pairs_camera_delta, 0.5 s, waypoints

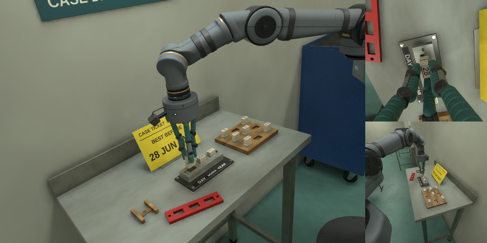R 23 107 812, 16 89 43, -93 -1 36, 18. Base. Camera 529, -15 -89 -43

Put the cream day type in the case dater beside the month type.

position x=+1 y=+5 z=+3 rotation rx=-0.2 ry=-0.1 rz=+0.3 grip=-9 | base forward=+0 left=+0 turn_left=+0.0
